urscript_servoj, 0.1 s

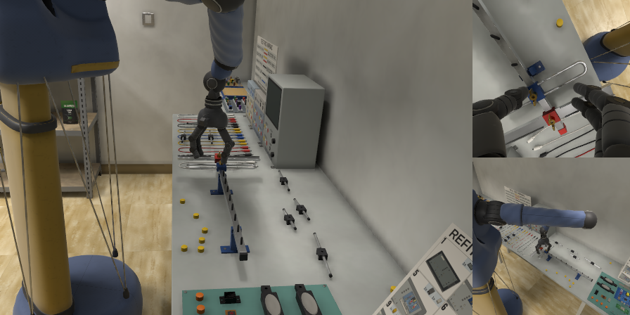R joints 37 91 -77 134 -60 -25 15, 322 -510 124, -2 0 -100, -36 93 0, 81, tips 0 -53 176, 15 50 178, -15 50 178. Torso joints 901. Base. Camera -588 -1599 676, 64 67 -37, 74 -67 6
servoj([0.6465, 1.5922, -1.3380, 2.3421, -1.0434, -0.4446, 0.2613])
rq_move(119)
set_thumb([0.000, -0.053, 0.176])
set_index([0.015, 0.050, 0.178])
set_middle([-0.015, 0.050, 0.178])
set_torso([0.901])
set_base([0.000, 0.000, 0.0000])

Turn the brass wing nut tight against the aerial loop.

servoj([0.6406, 1.5954, -1.3423, 2.3499, -1.0353, -0.4503, 0.2642])
rq_move(123)
set_thumb([0.000, -0.051, 0.177])
set_index([0.015, 0.051, 0.178])
